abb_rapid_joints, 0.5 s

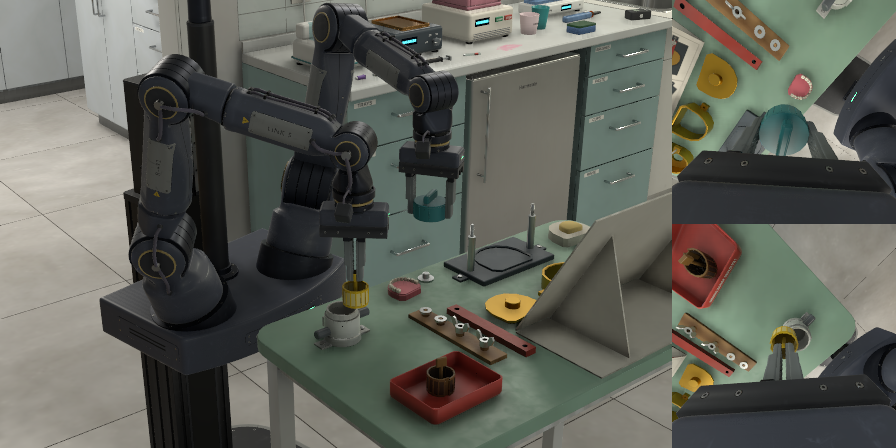R joints -37 23 -14 90 -14 75 82, 439 -95 997, 1 0 -100, -82 -58 -1, 5. L joints -56 16 -43 94 -8 79 127, 409 153 1026, 0 0 -100, -93 -36 0, 61. Torso joints 426. Camera 1432 -1236 1742, -62 68 -40, 74 67 -1
T_ROB_R: MoveAbsJ [-36.6,23.0,-14.2,90.1,-13.6,75.3,82.2], vmax, fine, tool0;
T_ROB_R: g_MoveTo 4.7;
T_ROB_L: MoveAbsJ [-56.1,16.4,-42.7,93.9,-8.5,78.9,127.1], vmax, fine, tool0;
T_ROB_L: g_MoveTo 60.6;
Set_torso [426.3];

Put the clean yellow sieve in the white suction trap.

T_ROB_R: MoveAbsJ [-43.9,20.3,-21.7,96.6,-11.5,72.5,125.3], vmax, fine, tool0;
T_ROB_R: g_MoveTo 0.0;
T_ROB_L: g_MoveTo 47.7;
